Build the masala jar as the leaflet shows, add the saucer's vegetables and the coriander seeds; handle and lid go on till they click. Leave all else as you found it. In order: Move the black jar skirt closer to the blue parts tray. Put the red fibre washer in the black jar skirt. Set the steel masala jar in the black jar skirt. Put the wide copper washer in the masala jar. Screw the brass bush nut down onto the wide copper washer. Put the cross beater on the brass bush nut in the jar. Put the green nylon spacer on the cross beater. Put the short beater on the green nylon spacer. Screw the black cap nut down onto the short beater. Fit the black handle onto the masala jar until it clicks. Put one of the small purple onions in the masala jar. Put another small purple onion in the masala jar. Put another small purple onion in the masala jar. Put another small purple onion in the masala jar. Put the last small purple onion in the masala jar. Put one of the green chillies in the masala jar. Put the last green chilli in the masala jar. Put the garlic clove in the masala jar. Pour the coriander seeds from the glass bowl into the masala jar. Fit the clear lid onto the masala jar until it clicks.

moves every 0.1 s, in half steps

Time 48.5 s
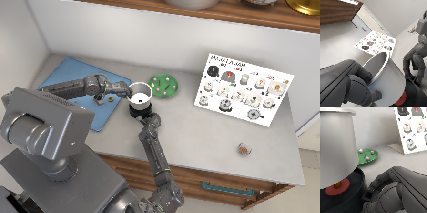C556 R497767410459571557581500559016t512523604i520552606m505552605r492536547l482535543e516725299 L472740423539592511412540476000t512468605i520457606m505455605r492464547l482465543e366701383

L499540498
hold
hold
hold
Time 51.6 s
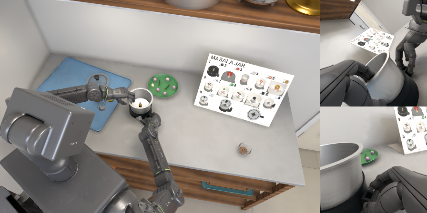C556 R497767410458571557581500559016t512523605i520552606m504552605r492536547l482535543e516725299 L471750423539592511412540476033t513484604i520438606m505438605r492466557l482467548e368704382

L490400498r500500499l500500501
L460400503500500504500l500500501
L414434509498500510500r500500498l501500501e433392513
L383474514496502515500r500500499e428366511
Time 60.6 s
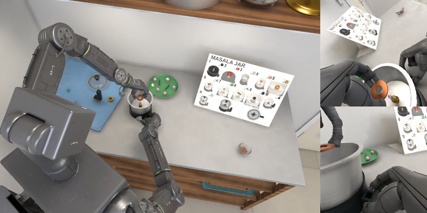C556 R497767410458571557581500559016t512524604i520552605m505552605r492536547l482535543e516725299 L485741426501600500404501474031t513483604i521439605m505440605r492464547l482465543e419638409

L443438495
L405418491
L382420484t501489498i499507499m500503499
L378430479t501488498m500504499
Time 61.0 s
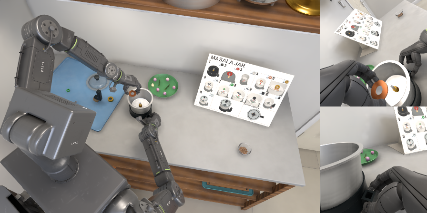C556 R497767410458571557581500559016t512524604i520552605m505552605r492536547l482535543e516725299 L476732425501600500404501474031t513483604i521439605m505440605r492464547l482465543e407629406

L389442478t501487497i498508498
L424460482
Rt502518494 L459478488499500503500
hold
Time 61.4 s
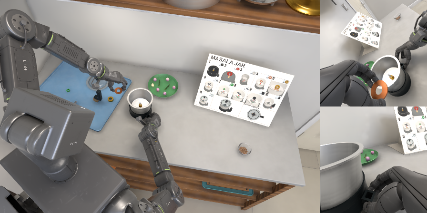C556 R497767410458571557581500559016t512524604i520552605m505552605r492536547l482535543e516725299 L459724423501600500404501474031t513483604i520438605m505440605r492464547l482465543e393623401

Lt501490498i499508499m500503499
Lt501491499i499507500m500502500
hold
Li499507499
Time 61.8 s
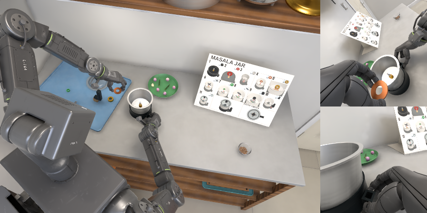C556 R497767410458571557581500559016t512523604i520552605m505552605r492536547l482535543e516725299 L459723422500600500404500474031t513483604i520438606m505440605r492464547l482465543e393622400

Lm500503499
L497496499
L493492503500498500500
L482484513
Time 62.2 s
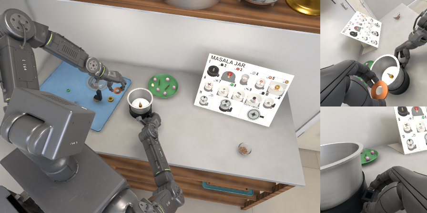C556 R497767410458571557581500559016t512523604i520552605m505552605r492536547l482535543e516725299 L459723423500600500404500474031t513483605i520439606m505440605r492464547l482465543e392622400

L464476523500494500500
L445468534502492499500
L425466539503490501500e421506472
L414474537501490502500e404520469
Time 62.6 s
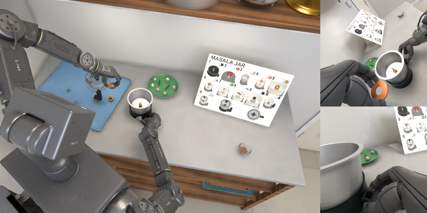C556 R497767410458571557581500559016t512523604i520552605m505552605r492536547l482535543e516725299 L451719428501600500405501470031t513483605i520439606m505440605r492464547l482465543e384621397

L415490530501490502500t502489497i499507498e401540471
L427508518501490502500t502487497i499508498m500504499e410554477
L449520508e416576484
L467528500e416602486
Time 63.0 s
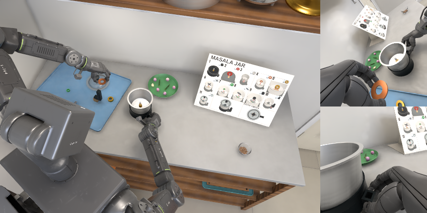C556 R497767410458571557581500559016t512524604i520552605m505552605r492536547l482535543e516725299 L439719432500600500406500466031t513483604i520438606m505441605r492464547l482465543e369629393

L483530497t501489498m500503499e416636484
L493530494501498502500t501491499i499507499m500502500e422662479
L502530495e444662479
L513532494e471644485
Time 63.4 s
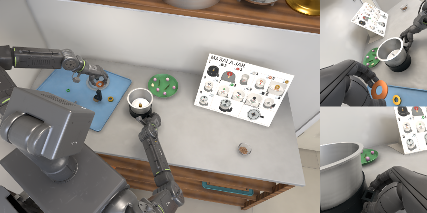C556 R497767410458571557581500559016t512524604i520552605m505552605r492536547l482535543e516725299 L437724431500600500406500465031t513483604i520438606m505440605r492464547l482465543e356651390

L533542489503502501500t501490498m500503499e499632498
L563554484503504501500t501491498m500502499e527636512
L602556482503508501500e560646525
L632546481503510501500t501490498e591644535
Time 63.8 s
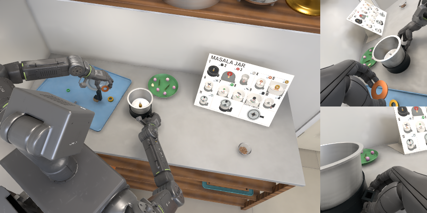C556 R497767410459571557581500559016t512524604i520552605m505552605r492536547l482535543e517725299 L445732430500600500406500466031t513483604i520438606m505440605r492464547l482465543e358673390

L650528482503512501500t501489498m500503499e613626540
L655508482503510501500t501488498i499508498m500504499e624600540
L646490483503508501500t501487498i499509498e625574537
L631476484503506501500e616550533
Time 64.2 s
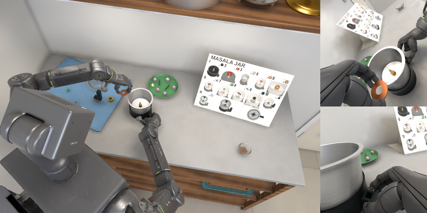C556 R497767410458571557581500559016t512523604i520552605m505552605r492536547l482535543e516725299 L468736428499600501404499471031t513483604i521439605m505441605r492464547l482465543e376691397

L611470487e600532527
L585472488502504499500
L556478492t501491498i499507499m500502499
L530486493
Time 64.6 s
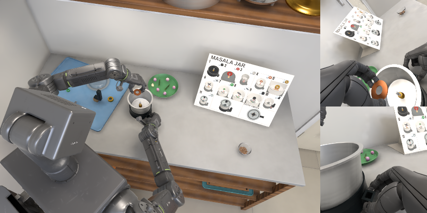C556 R497767410458571557581500559016t512523604i520552605m505552605r492536547l482535543e516725299 L484732426498600502404499474031t513483605i521439605m505441605r492464547l482465543e390695400

hold
Lm500502500
Rt503519494
L501498497
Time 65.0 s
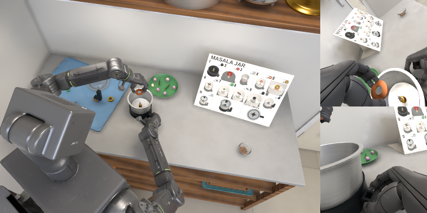C556 R497767410458571557581500559016t513524604i520552605m505552605r492536547l482535543e516725299 L485731426499600502403499474031t513483604i521438606m505440605r492464547l482465543e391695401

hold
L501502497
L503520497
L503544497
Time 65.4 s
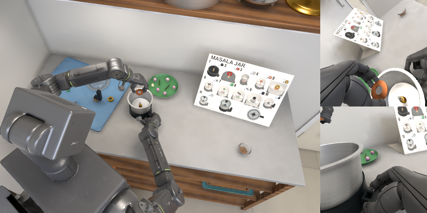C556 R497767410458571557581500559016t513524604i520552605m505552605r492536547l482535543e516725299 L485731426499600502403499474031t513483604i521438606m505440605r492464547l482465543e392695401

L503566497
L501576497
L501582497
L501584497
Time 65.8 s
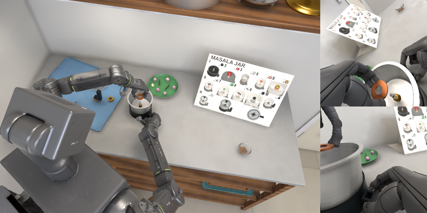C556 R497767410458571557581500559016t513524604i520552605m505552605r492536547l482535543e516725299 L486743426499600502403499474031t513483604i521438606m505440605r492464547l482465543e392699398

L500584496t501490499m500503499
L498578496t502489498i499508499m500504499
L498566496t502487497i499509498
L499550498
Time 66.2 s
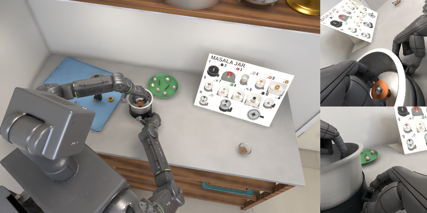C556 R497767410458571557581500559016t513524604i520552605m505552605r492536547l482535543e516725299 L486756426499600502403499474031t513483604i521438606m505441605r492464547l482465543e394704396

L499532498t501489498i498508498m500503499
L501514497t501492499i498507499m500502500
Lm500502499
Li499507499
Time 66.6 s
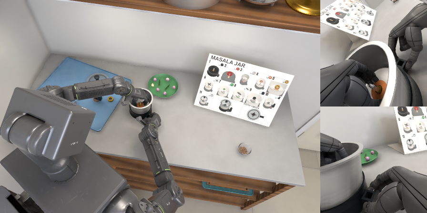C556 R497767410458571557581500559016t513524604i520552605m505552605r492536547l482535543e516725299 L486760426499600502403499474031t513483604i520438606m505440605r492464547l482465543e394705395

hold
hold
Lt500495499i500504499m500501500
Lt500499500i500501500m500500501
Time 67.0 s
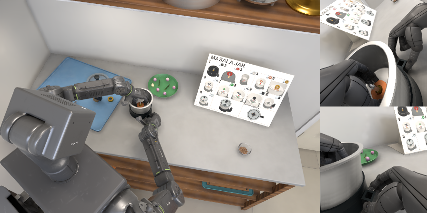C556 R497767410458571557581500559016t513524604i520552605m505552605r492536547l482535543e516725299 L486760426499600502403499474032t513484604i521438606m505441605r492464547l482465543e394705395

Lt500501500i500499500m500499500
Lt500502500i499498500m500498500
Lt500502500i499498500m500498499
Lt500503500i500497500m500497500
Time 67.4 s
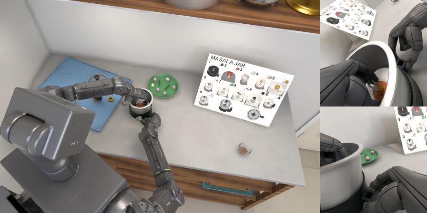C556 R497767410458571557581500559016t513524604i520552605m505552605r492536547l482535543e516725299 L486760426499600502403499474036t513486605i520436606m505439605r492464547l482465543e394705395

Lt500506500i500493500m500492500r500500501l500501502
Lt500505500r500502505l500502504
Li500496500r500501503l500501503
Lm500497500r500502505
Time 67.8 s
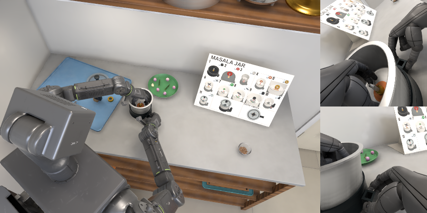C556 R497767410458571557581500559016t513524604i520552605m505552605r492536547l482535543e516725299 L486760426499600502403499474047t513491605i520430606m505432605r492465551l482467546e394705395

L501488497r500501504l500500501
L501468497m500498500l500500501
L501438497m500498500
L501408497r500500501l500500501
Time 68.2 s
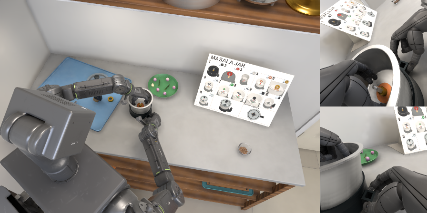C556 R497767410458571557581500559016t513524604i520552605m505552605r492536547l482535543e516725299 L486756426499600502403499474049t513491605i520430606m505430605r492466554l482467547e394704395

L493388499500504500500l500500501
L474382505500512500500l501501503
L447400513498528501500m500501500
L415440526498550501500
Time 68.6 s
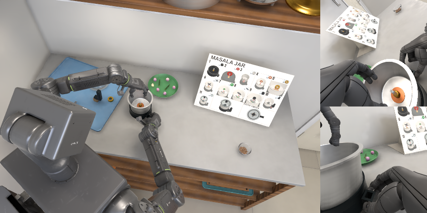C556 R497767410458571557581500559016t513524604i520552605m505552605r492536547l482535543e516725299 L483739427499600502402499479049t513491605i520430606m505430605r492466555l482468549e389697399

L389478536496568502500
L372504543497578499500
L365516547497582499500
L362520546497584497500e479476503
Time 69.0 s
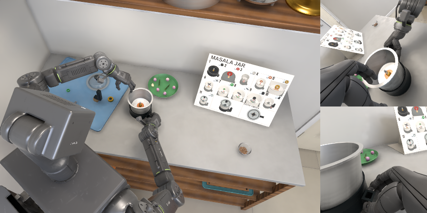C556 R497767410458571557581500559016t513524604i520552605m505552605r492536547l482535543e516725299 L464738434499600502402498517049t513491605i520430606m505430605r492466555l482468550e380690399

L371534544497578497500e495474509
L391558535497568497500e511478515
L419580526497548499500e526492514
L452596515500528500500e535514510
